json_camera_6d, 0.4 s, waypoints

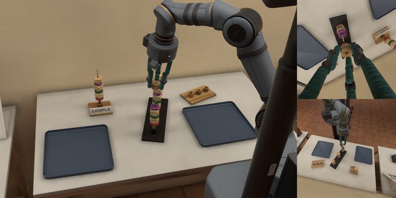R 28 -59 1276, -11 68 72, -91 22 -34, 35. Base. Camera 939, 2 -81 -58
{"arm": {"position": [0.028, -0.059, 1.276], "rotation": [0.392, 0.697, -0.600, -0.914, 0.217, -0.344], "gripper": 0.035}, "base": [0.000, 0.000, 0.000]}

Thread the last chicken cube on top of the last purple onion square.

{"arm": {"position": [0.028, -0.043, 1.270], "rotation": [0.392, 0.698, -0.600, -0.913, 0.218, -0.344], "gripper": 0.029}, "base": [0.000, 0.000, 0.000]}
